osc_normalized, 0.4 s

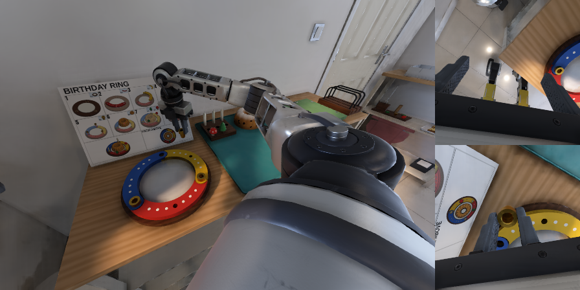R 490 -381 110, 2 -10 -99, -98 -20 0, 28. L 465 91 235, 0 0 -100, 0 -100 0, 110. Base. Head -54 40. Camera 90 -69 437, 45 -62 -64, -81 -58 0

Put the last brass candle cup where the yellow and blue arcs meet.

[0.115, 0.495, -0.080, 0.000, 0.000, 0.000, 0.64, 0.000, 0.000, 0.000, 0.000, 0.000, 0.000, -1.00, 0.000, 0.000, 0.000, 0.000, 0.000]
